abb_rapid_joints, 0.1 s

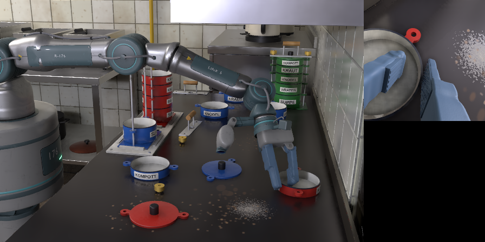R joints 5 80 32 -46 59 -93, 853 -222 23, 21 -63 -75, -94 -33 1, 27. Torso joints 19. Base. Camera 736 -1196 505, -12 94 -32, 99 13 0
MoveAbsJ [4.9,79.9,31.5,-45.7,58.6,-93.1], vmax, fine, tool0;
g_MoveTo 27.0;
Set_torso [18.6];
Set_base [0.0,0.0,0.0];

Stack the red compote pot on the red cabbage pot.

MoveAbsJ [4.9,80.3,31.0,-45.7,58.6,-93.2], vmax, fine, tool0;
Set_base [0.0,0.2,0.0];
